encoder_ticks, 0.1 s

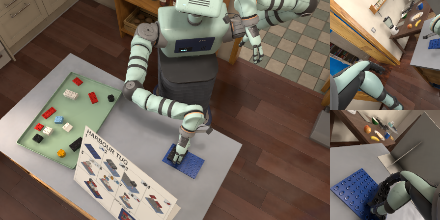R joints 95 39 -60 79 91 -126 133, 666 -130 55, 0 0 -100, 80 -60 0, 59, tips 13 4 104, 18 75 105, 4 75 105. L joints 158 74 -82 117 165 -141 151, 382 159 334, 0 0 -100, -91 -42 0, 81, tips 13 10 103, 18 -89 104, 3 -90 105. Torso joints 144. Base. Camera 1121 -257 1199, -51 6 -86, 11 99 0
3128,2494,1366,2946,3084,616,3556,59,13,4,104,18,75,105,4,75,105,3841,2886,1115,3376,3922,447,3772,81,13,10,103,18,-89,104,3,-90,105,144,0,0,2048

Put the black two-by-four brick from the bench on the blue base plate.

3124,2493,1365,2946,3078,620,3551,44,13,23,103,18,63,105,4,68,105,3841,2886,1115,3375,3921,448,3771,81,13,10,103,18,-89,104,3,-90,105,144,0,0,2048
